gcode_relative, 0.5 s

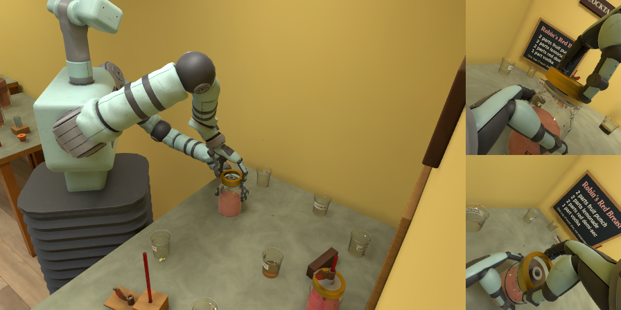R 435 -108 145, 1 0 -100, 81 -59 1, 67, tips 13 1 104, 18 80 105, 4 81 105. L 434 -111 69, -37 -90 -23, -92 38 0, 72, tips 12 6 104, 17 -79 105, 3 -80 105. Camera 240 -990 759, 19 84 -51, 98 -19 5

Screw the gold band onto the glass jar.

T1 G91 G1 X-1.8 Y0.9 Z-10.0 A-0.2 B0.5 C0.0 S52.3
T2 G91 G1 X0.0 Y-0.1 Z0.0 A0.0 B0.0 C0.0 S56.8
